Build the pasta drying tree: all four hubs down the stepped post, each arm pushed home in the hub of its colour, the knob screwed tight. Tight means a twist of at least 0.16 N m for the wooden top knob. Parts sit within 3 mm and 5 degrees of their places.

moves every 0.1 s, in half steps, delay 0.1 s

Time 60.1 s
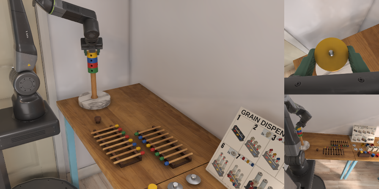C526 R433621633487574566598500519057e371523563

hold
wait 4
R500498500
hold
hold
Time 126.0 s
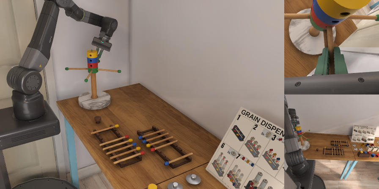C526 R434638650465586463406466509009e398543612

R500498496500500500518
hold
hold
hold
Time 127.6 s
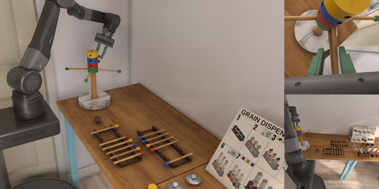C526 R440632650465586464406467510027e400543612

R580494419500514496500
R585500408501518494500
R582508405500520491500
R577514401498520490500
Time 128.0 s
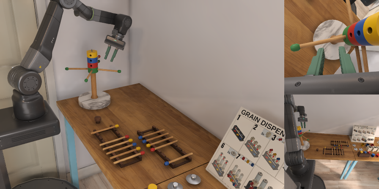C526 R457631633464588469407470521027e407542605

R569522399498522490500
R563532397498524490500
R553544396496526489500
R542554396494528489500
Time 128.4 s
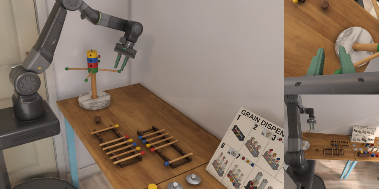C526 R472637611465590473411476538027e416543596

R530562397492528488500
R520566397492528488500
R508570398491526490500
R499574399492526492500
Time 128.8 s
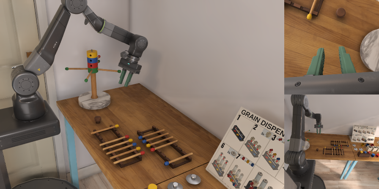C526 R479651589467591476419486557027e423544587

R495574399492524492500
R495570397492524492500
R496566395492524494500
R498564392494522495500
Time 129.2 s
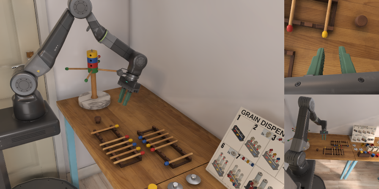C526 R478667566467591477431493572027e431548579

R503558390494520495500
R505552391493520497500
R506544402495516498500
R507534420495512496500
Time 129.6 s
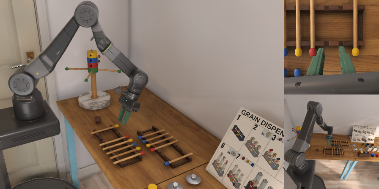C526 R479680543465591479443497582027e441554568

R505522445497508497500
R503512469498506499500
R500504485
hold
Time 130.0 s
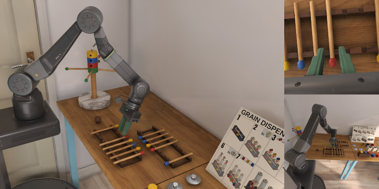C526 R481685532465591480448499586027e446559560

hold
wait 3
R498498504
hold
hold
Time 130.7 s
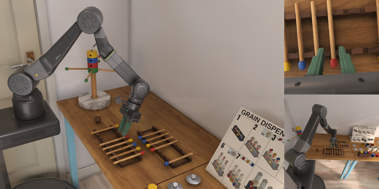C526 R481685532465591479448500586027e446559560

hold
R485506495
R469514486
R456528476
R451540472
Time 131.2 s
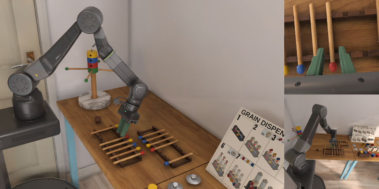C526 R478686531465591479448500586027e446559559

R460540478
R477528488
R489512495
hold
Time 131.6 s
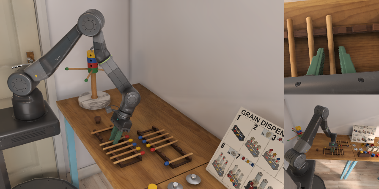C526 R470694526465591479448499586027e448561556

hold
R497498501
R497498501498500499474
hold
hold
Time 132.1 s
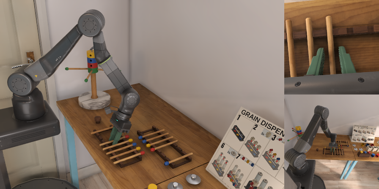C526 R470695526465591479448500586027e448561556

hold
hold
hold
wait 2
R497486501
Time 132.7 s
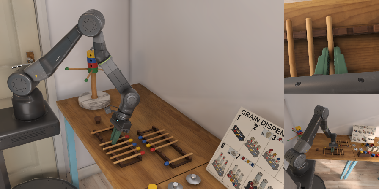C526 R470695526465591479448500586009e448561556

R497470501
R491446505501496498500
R484426512500488500500
R469410526500474500500
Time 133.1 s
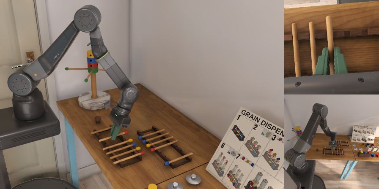C526 R469687526466592478446500584009e444557556

R456404540499462502500
R446404548499452502500
R444412552499448502500
R445418554500446500500
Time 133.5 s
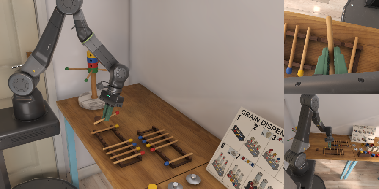C526 R460666535474591468423500564009e425541563

R445424559500442500500
R446430563499440502500
R447434564499438502500
R448440567502438501500
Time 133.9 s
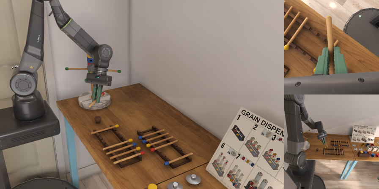C526 R448650548490591459403501525009e398528569

R449446571502436501500
R451452575500434500500
R452458577499434502500
R453466580501434503500
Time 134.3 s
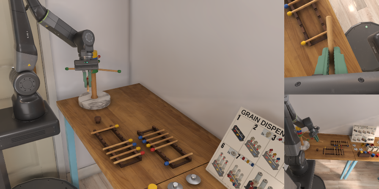C526 R437639564511591459403501476009e372523564

R454472584503432503500
R454478589501432503500
R452484593502432501500
R451492596502434501500
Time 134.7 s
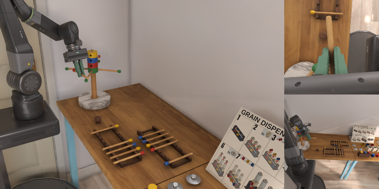C526 R427633582529591469427500431009e359523552

R447496599501438503500
R444502602501440503500
R439504602501444503500
R442504590501454503500
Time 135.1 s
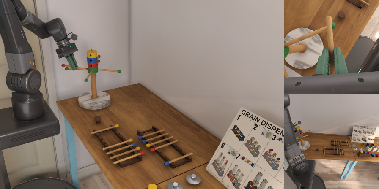C526 R415633603540591485466500406009e361524545

R451504575501466503500
R466504553501476503500
R478502534502486501500
R490500517502494501500
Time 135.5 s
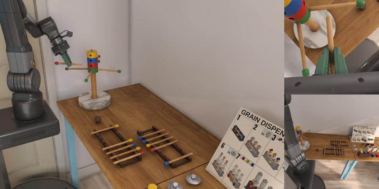C526 R405633616541591495489499401009e364523549

hold
hold
hold
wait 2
R504502500
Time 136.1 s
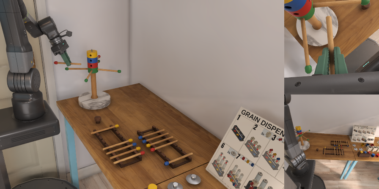C526 R405633618541591496491500400009e365523550

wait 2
R501500498
hold
R501500503
R504504515
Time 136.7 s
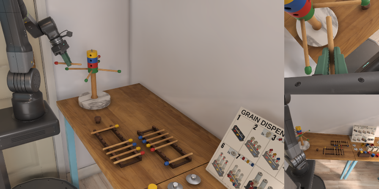C526 R405633618541591496491500400009e365523551

R506510531500502500500
R510516557500504500500
R514522572
R514520563500502500500
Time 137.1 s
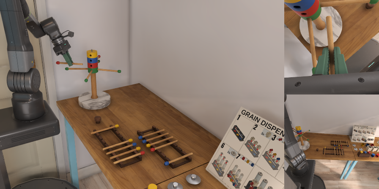C526 R406635625541591496489500401009e365523560

R510512542
R509504519
R509500504
R510498498
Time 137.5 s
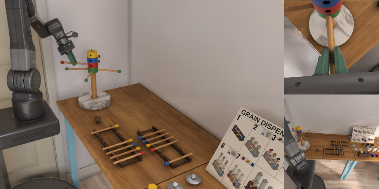C526 R409639635541591495488500401009e366524573

R511498496
R512500497
R512500499
hold
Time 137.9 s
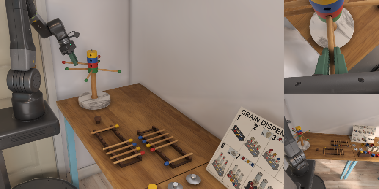C526 R411638634541591495488500401009e366524573

R503500497
hold
R501500498
R501500498500502500500
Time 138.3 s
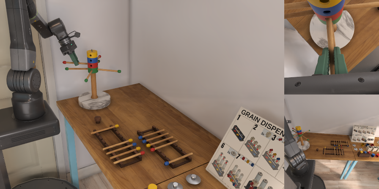C526 R412638634541591495488500401009e366524573

R504500500
R507500499
R510500498
R511500496
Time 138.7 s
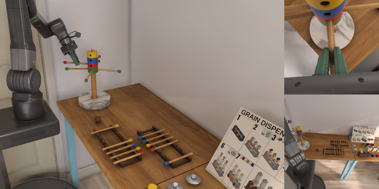C526 R413638634541591495487500401009e367524573

R511500496
R510500498
R507500499
hold
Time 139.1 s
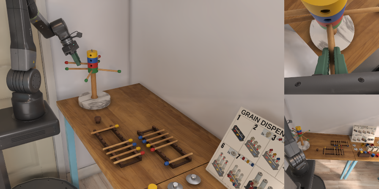C526 R415638634541591495488500401009e367524573

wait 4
R499500497
hold
hold
hold
R501500498500500500517
hold
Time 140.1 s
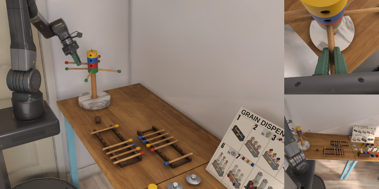C526 R415638634541591495488500401009e367524573

hold
hold
hold
hold
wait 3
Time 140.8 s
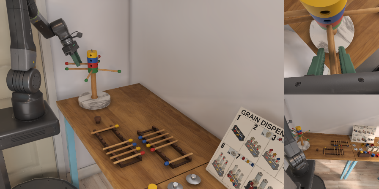C526 R415639634541591495488500401026e367524573

hold
R494486499
R487474499
R489466486500504500500
R496464470500512500500
R513464440500524500500
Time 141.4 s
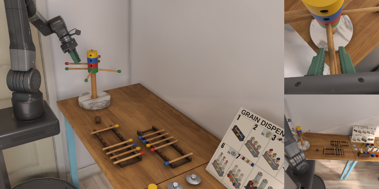C526 R413634633541591494487500401026e366523569

R530470413500534500500
R545478395500544500500
R551484385498552499500
R556492385498558499500
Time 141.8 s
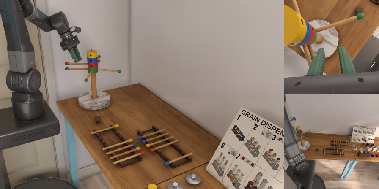C526 R418627616538591485464500407026e364523556

R558502390499560497500
R560514395497562497500
R562524401496562498500
R566534407498564499500
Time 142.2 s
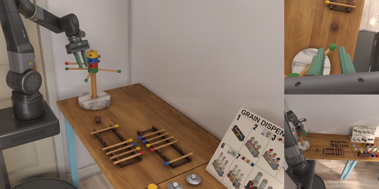C526 R430628592529591470427500431026e362523555

R565544413498564499500
R564556419496562498500
R566562424496562498500
R568568425496560498500
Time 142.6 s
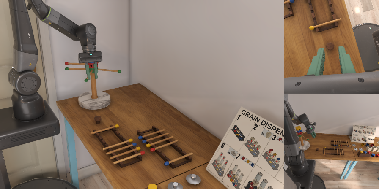C526 R444637573512591459404500472026e375524567

R567572427498556499500
R566572426499554497500
R566572424499552497500
R566572420498550499500
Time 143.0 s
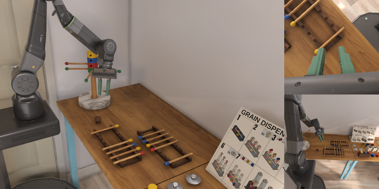C526 R459651558493590457401500515026e402530574

R568568416501548498500
R568564412501544498500
R567560409501542498500
R566556405501540498500
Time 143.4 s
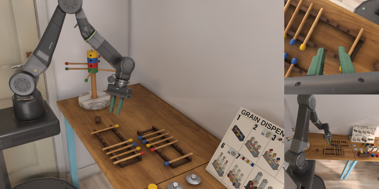C526 R473666540479590463413500549026e427543568

R565552402501540498500
R564548400499538497500
R562544401499536497500
R552536412502530496500
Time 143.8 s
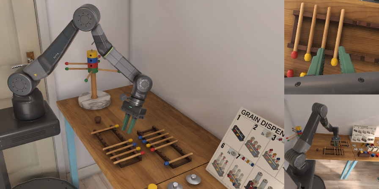C526 R488677519469591471431500572026e445558555

R544528425502524496500
R530518448499518497500
R518512469498510499500
R508504488498504499500
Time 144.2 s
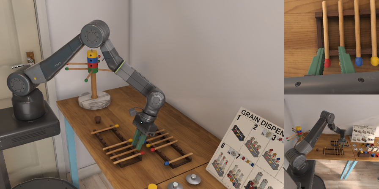C526 R498684503465591478447500585026e453571543

hold
R497498501
hold
hold
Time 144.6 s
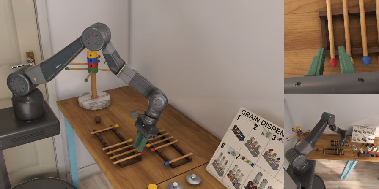C526 R499685501465591478448501585026e454572542

hold
hold
R495496502
hold
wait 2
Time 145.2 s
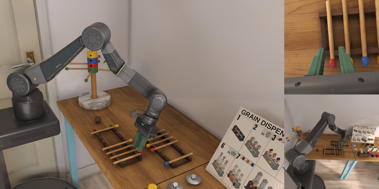C526 R499684501465591478448501585026e454572542

R485506493
R472514485
R459528475
R449540471
R460540478
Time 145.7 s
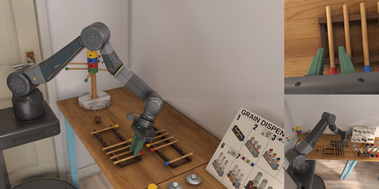C526 R494688498465591478448501585026e453572540

R477528488
R489514495
hold
hold
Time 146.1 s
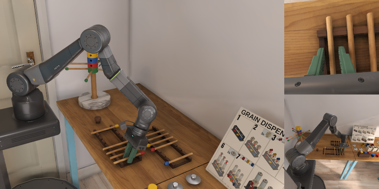C526 R488695495465591478448500585026e454573537

R497498501502500501474
hold
hold
hold
